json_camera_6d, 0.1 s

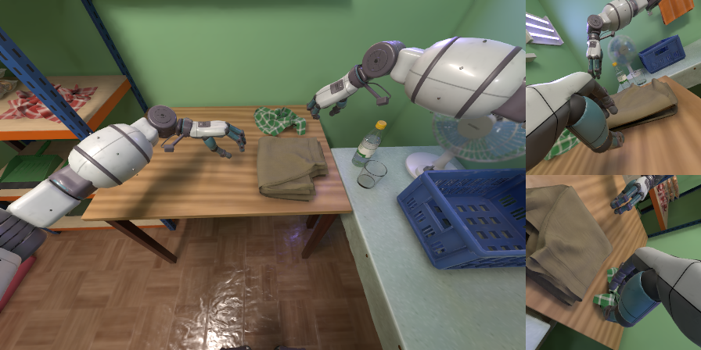R 238 -238 722, 15 17 97, -99 8 14, 35, tips 21 30 153, 30 85 154, 6 86 154. L -109 -93 714, 50 52 70, -85 46 26, 40, tips 22 -28 153, 29 -87 155, 6 -89 154. Base. Head 0 52. Camera 1383, 0 -62 -78
{"right": {"position": [0.238, -0.238, 0.722], "rotation": [0.052, 0.983, -0.175, -0.987, 0.077, 0.138], "gripper": 0.035, "thumb": [0.021, 0.030, 0.153], "index": [0.030, 0.085, 0.154], "middle": [0.006, 0.086, 0.154]}, "left": {"position": [-0.109, -0.093, 0.714], "rotation": [0.186, 0.721, -0.667, -0.847, 0.462, 0.263], "gripper": 0.040, "thumb": [0.022, -0.028, 0.153], "index": [0.029, -0.087, 0.155], "middle": [0.006, -0.089, 0.154]}, "base": [0.000, 0.000, 0.000], "head": [0.001, 0.902]}

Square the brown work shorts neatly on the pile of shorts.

{"right": {"position": [0.238, -0.238, 0.722], "rotation": [0.052, 0.983, -0.175, -0.987, 0.077, 0.138], "gripper": 0.034, "thumb": [0.021, 0.030, 0.153], "index": [0.030, 0.086, 0.154], "middle": [0.006, 0.086, 0.154]}, "left": {"position": [-0.102, -0.090, 0.723], "rotation": [0.143, 0.736, -0.661, -0.823, 0.460, 0.334], "gripper": 0.042, "thumb": [0.021, -0.027, 0.153], "index": [0.029, -0.089, 0.154], "middle": [0.005, -0.089, 0.154]}, "base": [0.000, 0.000, 0.000], "head": [0.000, 0.901]}
